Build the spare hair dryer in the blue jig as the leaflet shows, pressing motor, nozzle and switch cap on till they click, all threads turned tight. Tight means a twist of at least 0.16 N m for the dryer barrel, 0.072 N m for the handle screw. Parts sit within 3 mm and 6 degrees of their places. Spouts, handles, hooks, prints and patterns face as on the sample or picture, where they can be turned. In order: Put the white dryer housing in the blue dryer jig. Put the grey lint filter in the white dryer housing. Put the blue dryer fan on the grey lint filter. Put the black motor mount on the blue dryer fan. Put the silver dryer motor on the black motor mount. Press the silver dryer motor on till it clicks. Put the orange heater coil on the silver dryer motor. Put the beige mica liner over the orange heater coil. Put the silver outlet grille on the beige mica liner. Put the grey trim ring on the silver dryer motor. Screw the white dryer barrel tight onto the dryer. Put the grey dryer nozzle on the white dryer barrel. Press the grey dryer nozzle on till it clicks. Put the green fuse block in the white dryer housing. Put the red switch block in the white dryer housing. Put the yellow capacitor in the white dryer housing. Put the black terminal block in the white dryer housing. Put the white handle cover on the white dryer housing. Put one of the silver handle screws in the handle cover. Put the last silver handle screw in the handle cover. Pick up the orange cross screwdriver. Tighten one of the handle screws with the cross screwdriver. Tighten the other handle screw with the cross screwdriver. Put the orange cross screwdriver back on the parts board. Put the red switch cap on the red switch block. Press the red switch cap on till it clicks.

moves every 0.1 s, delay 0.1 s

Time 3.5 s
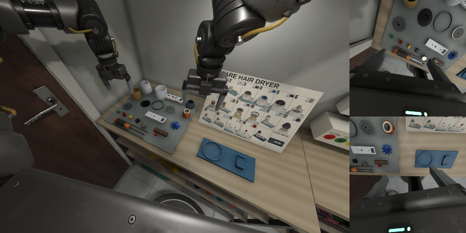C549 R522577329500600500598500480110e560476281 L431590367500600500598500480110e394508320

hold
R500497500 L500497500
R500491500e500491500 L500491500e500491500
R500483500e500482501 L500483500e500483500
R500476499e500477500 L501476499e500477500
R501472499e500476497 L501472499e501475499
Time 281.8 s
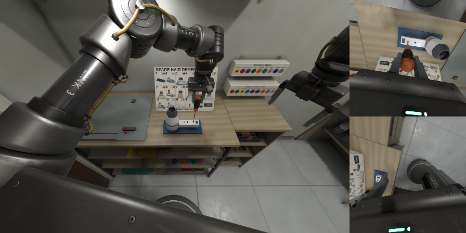C549 R597576321500600500553500415110e624491266 L527603363500600500401500514031e476515326

L499503500500553500500e501500500
L499503500500554500500e500501500
L499503500500553500500e500502501
L500503500500553500500e500503502
L500503501500554500500e500502501
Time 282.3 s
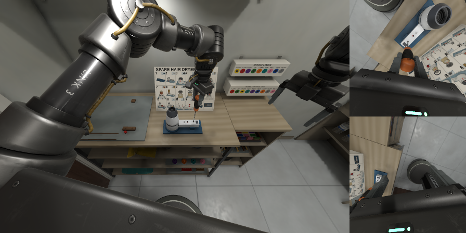C549 R597576321500600500553500415110e624491266 L527603363500600500454500589031e476515326

L499503501500554500500e500501500
L499503501500553500500e499501500
L500503501500554500500e500501500
L500503501500553500500e500502501
L500503501501551500500
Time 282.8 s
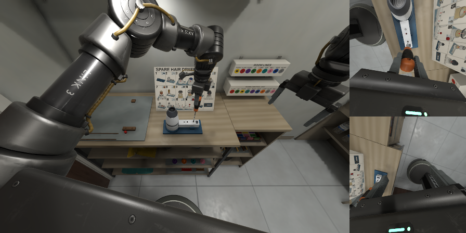C549 R597576321500600500553500415110e624491266 L526603363500600500547500589031e476515326

L500503500501546500500e501498499
L500503500500529500500
L500503501500512500500
hold
hold
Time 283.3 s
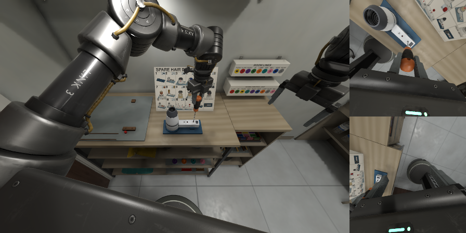C549 R597576321500600500553500415110e624491266 L526603364500600500585500552031e477514326

L500499500
L500496500500498500500
L500494500500490500500
L500496499500480500500
L500498499500466500500
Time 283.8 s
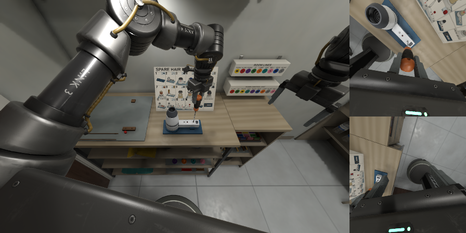C549 R597576321500600500553500415110e624491265 L526601363500600500580500560031e476513325

L500499500500454500500
L500500500500448500500
L500500500500447500500
L500500499500447500500
L500499499500447500500e501506502
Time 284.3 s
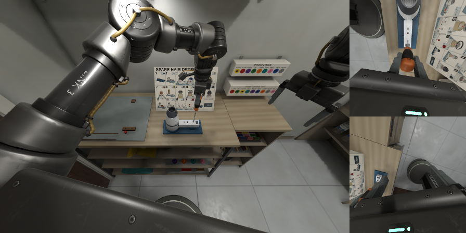C549 R597576321500600500553500415110e624491265 L526601363500600500508500600031e475518328

L500500499499447500500e502502500
L500499499500447500500e502498499
L500500499500447500500e501499500
L500500500500447500500e501500500
L500500500500447500500e501499499
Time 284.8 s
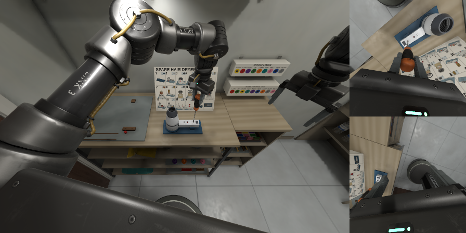C549 R597576321500600500553500415110e624491265 L527601363500600500423500563031e475520328

L501499500500447500500e501499499
L501499500500446500500e502500499
L500500500500447500500e501501500
L500500500500447500500e500501500
L500499500500447500500e501499499
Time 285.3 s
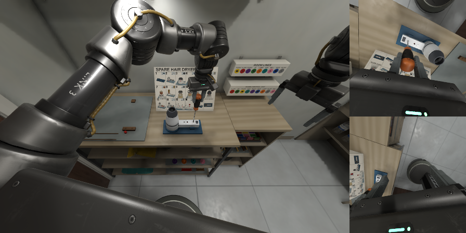C549 R597576321500600500553500415110e624491266 L527601363500600500404500473031e476520328

L500500500500447500500e501499499
L500500500500447500500e500500500
L500500500500447500500e500501500
L499499501500447500500e500500500
L499499501499446500500e500499499
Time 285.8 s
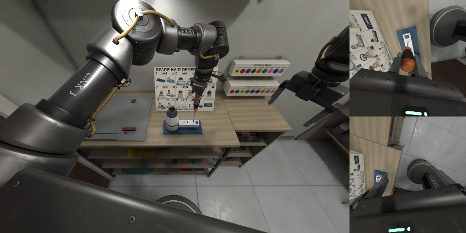C549 R597576321500600500553500415110e624491266 L527602363500600500467500406031e476520328

L499499500500448500500e499500500
L500500500500452500500e499500500
L500500500500458500500
L500499500500474500500
hold
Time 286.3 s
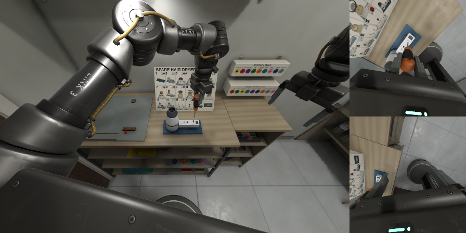C549 R597576321500600500553500415110e624491266 L527602363500600500549500413031e477520328

hold
L499500500
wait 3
L499500499
hold
hold
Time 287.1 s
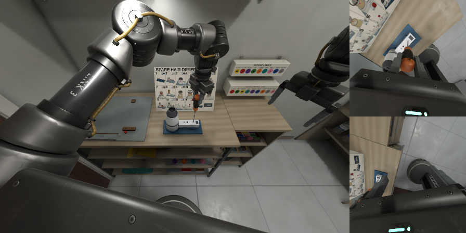C549 R597576321500600500553500415110e624491266 L527602363500600500552500414031e476521328

hold
L500504500
L500507500500501500500
L500506500500508500500
L500503500500518500500
L500503499500533500500e500491496
